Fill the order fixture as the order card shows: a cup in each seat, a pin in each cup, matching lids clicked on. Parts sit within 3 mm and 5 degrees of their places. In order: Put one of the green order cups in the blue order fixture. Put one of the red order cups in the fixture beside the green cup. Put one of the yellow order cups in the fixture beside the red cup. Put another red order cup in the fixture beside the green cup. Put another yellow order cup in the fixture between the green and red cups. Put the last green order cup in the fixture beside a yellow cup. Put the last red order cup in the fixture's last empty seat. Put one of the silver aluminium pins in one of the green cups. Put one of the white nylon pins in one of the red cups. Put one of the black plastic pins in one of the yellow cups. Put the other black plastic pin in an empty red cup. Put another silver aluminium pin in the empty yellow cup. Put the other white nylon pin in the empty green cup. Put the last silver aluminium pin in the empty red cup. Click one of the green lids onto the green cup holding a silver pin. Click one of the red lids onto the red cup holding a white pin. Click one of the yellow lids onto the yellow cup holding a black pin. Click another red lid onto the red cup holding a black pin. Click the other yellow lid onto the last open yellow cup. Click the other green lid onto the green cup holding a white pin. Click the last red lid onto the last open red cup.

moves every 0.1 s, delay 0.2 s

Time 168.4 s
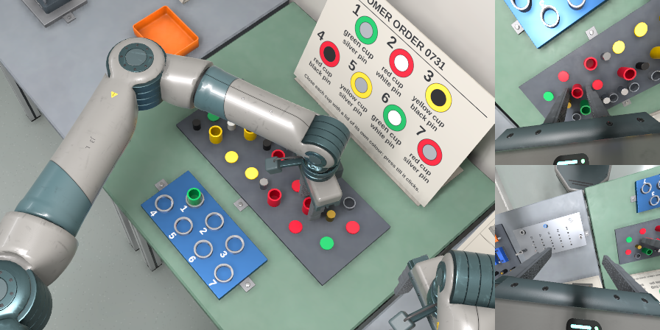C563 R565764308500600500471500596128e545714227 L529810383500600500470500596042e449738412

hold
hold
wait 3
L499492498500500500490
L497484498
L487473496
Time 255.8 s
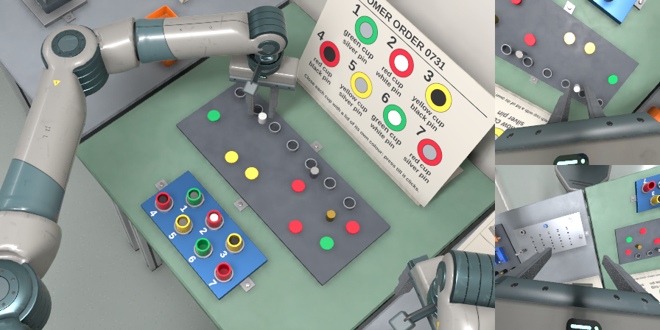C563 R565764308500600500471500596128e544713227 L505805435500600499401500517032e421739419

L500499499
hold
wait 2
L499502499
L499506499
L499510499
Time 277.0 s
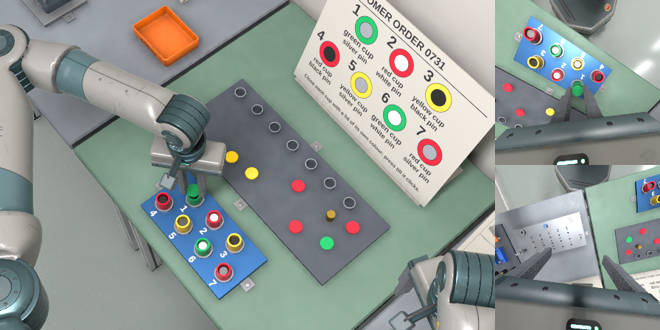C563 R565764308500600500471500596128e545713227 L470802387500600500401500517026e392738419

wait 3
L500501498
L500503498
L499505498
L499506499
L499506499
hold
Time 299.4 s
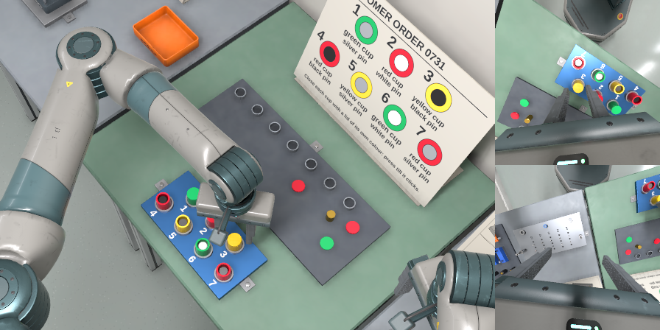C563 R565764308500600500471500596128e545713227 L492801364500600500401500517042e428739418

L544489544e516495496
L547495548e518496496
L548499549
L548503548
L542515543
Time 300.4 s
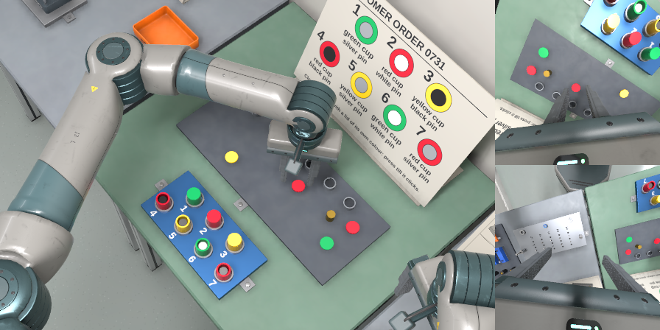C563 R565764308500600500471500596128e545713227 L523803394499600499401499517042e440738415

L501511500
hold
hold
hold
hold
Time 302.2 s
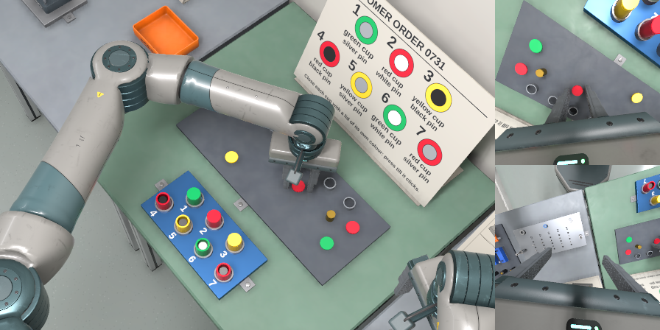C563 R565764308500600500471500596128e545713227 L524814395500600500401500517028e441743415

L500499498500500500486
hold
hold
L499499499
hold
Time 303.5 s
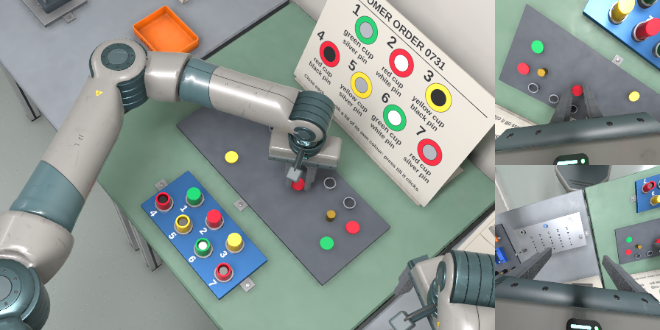C563 R565764308500600500471500596128e545713227 L523810395500600500401500517026e440741415

L435485489
L429493488
L427497487
L426499486
L426499486
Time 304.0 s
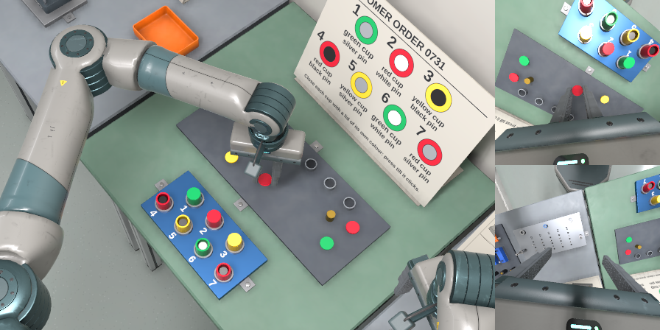C563 R565764308500600500471500596128e545713227 L503800392501600501401501517026e422738419

L426499487
L428499488
L432500488
L441501489
L451502490
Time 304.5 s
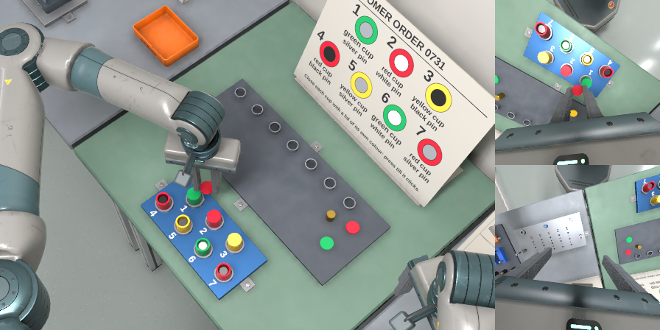C563 R565764308500600500471500596128e545713227 L474800388501600500401501517026e395738419

L466503493
L478505495
hold
hold
L498500499
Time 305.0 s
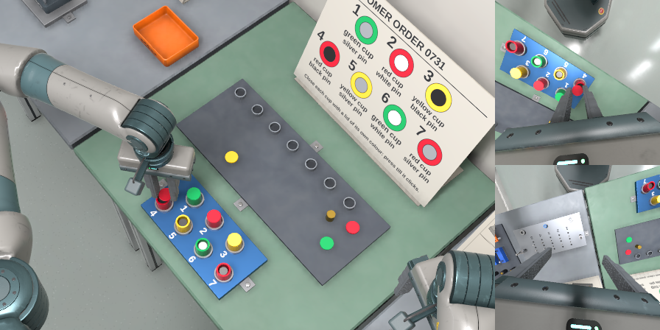C563 R565764308500600500471500596128e545713227 L456802385500600500401500517026e377736415

hold
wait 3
L499501499
L499503499
L499505499
L499506499
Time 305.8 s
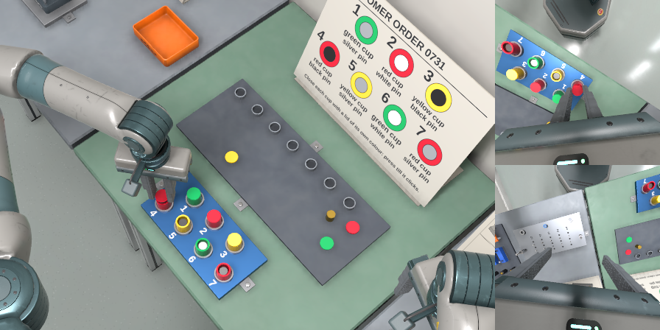C563 R565764308500600500471500596128e545713227 L455802385500600500401500517026e376736415

L499505499
L499504499
L499504498
L499504498
L500504499
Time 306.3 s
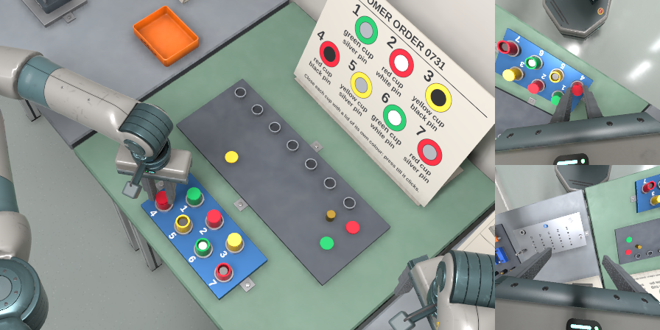C563 R565764308500600500471500596128e545713227 L455805385500600500401500517026e376736415

L500506499
L499508499
L499510499
hold
hold
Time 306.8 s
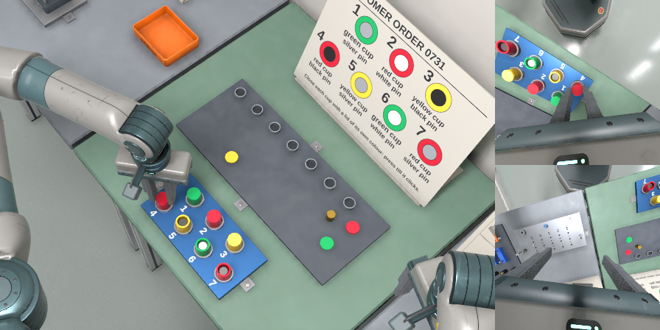C563 R565764308500600500471500596128e545713227 L455806384500600500401500517026e376736415

hold
L499500499
L499493499
L499492499500500500500
hold
hold
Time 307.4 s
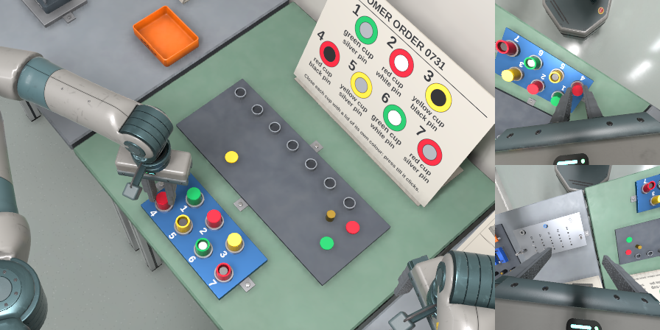C563 R565764308500600500471500596128e544714228 L455806385500600500401500517027e376737415

hold
hold
hold
L500502499
L500504499
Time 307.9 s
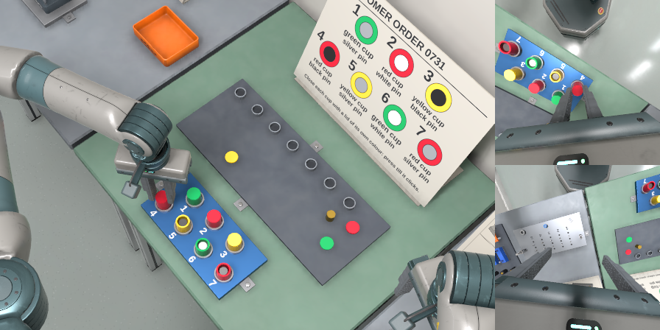C563 R565764308500600500471500596128e545713227 L455804385500600500401500517027e376736415

L499504498
L499503498
hold
L499500499500500500512
hold
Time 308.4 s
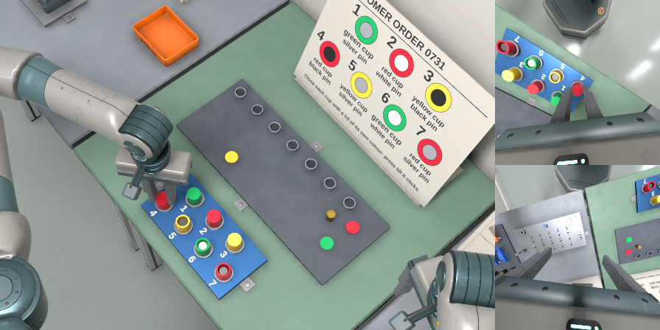C563 R565764308500600500471500596128e545713227 L455806384500600500401500517027e376736415

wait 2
L500498499
L500492499
L502485501500500500503
L512477509
L525474520
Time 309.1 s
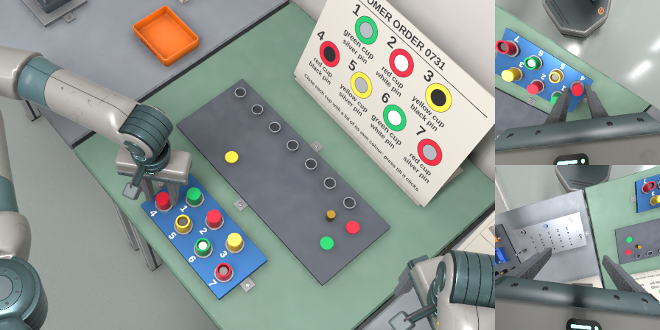C563 R565764308500600500471500596128e545713227 L455805384500600500401500517039e376736415

L539479531
L549487539
L555494543
Re499500503 L556498544e549500508
L553507542
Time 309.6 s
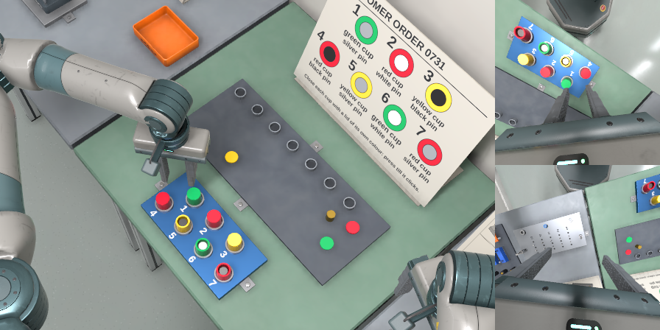C563 R565764308500600500471500596128e545713227 L466797393500600499401500517042e385737417

L549515539
L537525530
L523531520
L512529510
L504522504
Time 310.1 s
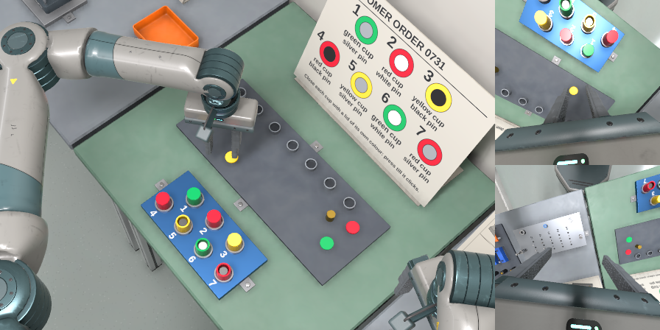C563 R565764308500600500471500596128e544713227 L486801409499600499401499517042e402737420

L501512500
hold
hold
hold
hold
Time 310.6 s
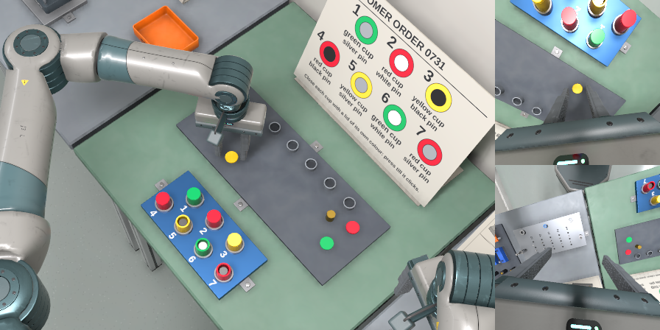C563 R565764308500600500471500596128e544713227 L489810412500600500401500517042e404739420

hold
L500499499
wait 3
L499502499
L499506499
L499509499
L499510499
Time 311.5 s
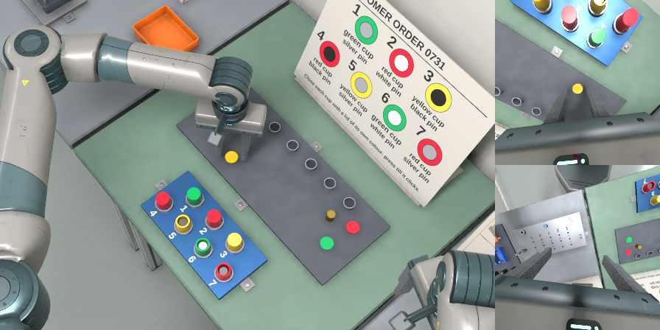C563 R565764308500600500471500596128e544713227 L489810412500600500401500517042e404739420

L499507499
hold
hold
L500499499500500500487
hold
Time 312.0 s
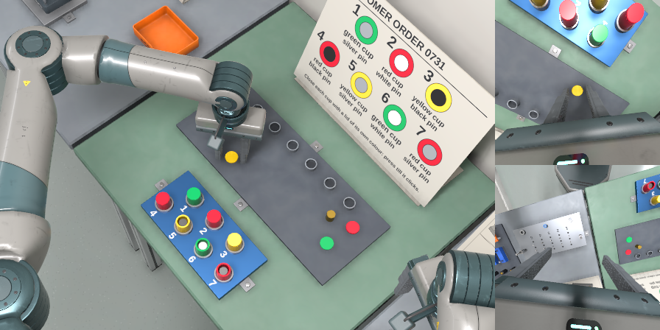C563 R565764308500600500471500596128e544713227 L489814412500600500401500517042e404740420

hold
hold
L499499499500500499486
hold
hold
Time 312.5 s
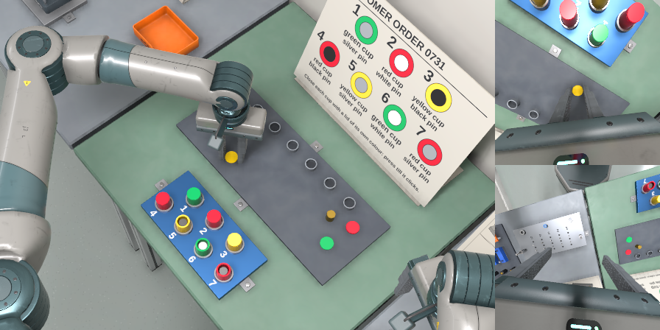C563 R565764308500600500471500596128e544713227 L489814412500600500401500517027e405740420

hold
L499492499
L499484497
L495471491
L489462481
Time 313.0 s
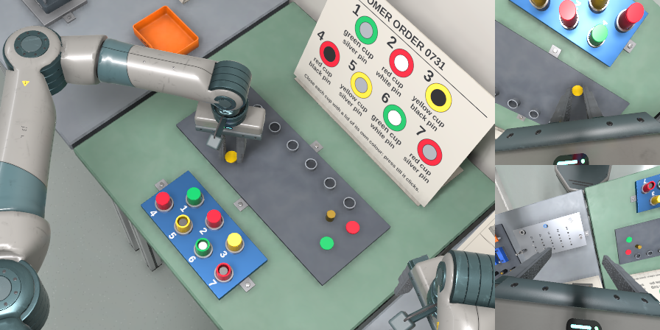C563 R565764308500600500471500596128e544713227 L489813412500600499401500517026e404740420

L480464466
L472473453500500501500
L466485443500500501500
L463493438
L463498438
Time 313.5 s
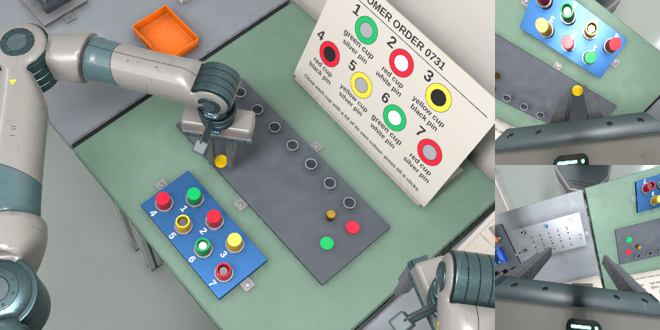C563 R565764308500600500471500596128e544713227 L483801401501600500401501517026e400738420

L464499440
L469500448
L474502457
L481504469
L488506480
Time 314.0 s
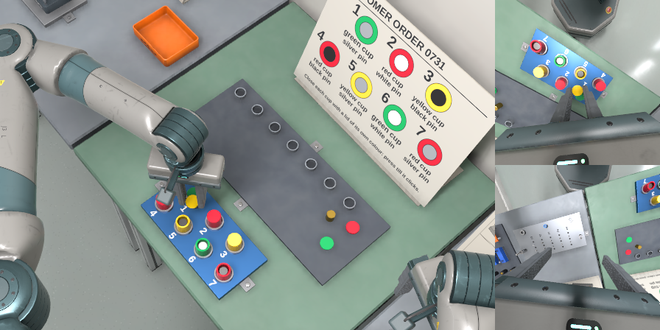C563 R565764308500600500471500596128e544713227 L469800379501600501401500517026e395738419

L493504489
L497502494
hold
hold
hold
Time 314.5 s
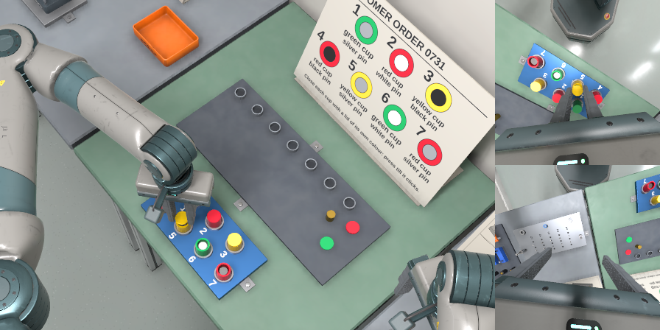C563 R565764308500600500471500596128e544713227 L465802372500600500401500517026e395738419

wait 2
L499501499
L499503499
L499506499
L499507498
L500506498
L500504499
